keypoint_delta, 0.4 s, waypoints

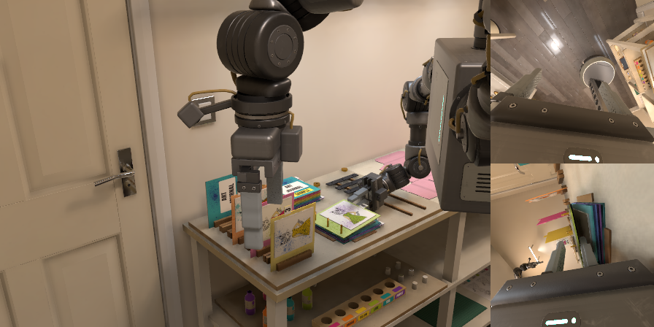R 312 676 1384, -80 18 -57, 15 98 10, 29. L 13 274 542, 0 100 0, 25 0 97, 110. Base. Camera 1521, -1 35 94, 100 4 0

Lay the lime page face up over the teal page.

R504501503500494500501503501 L500500500 B500500500
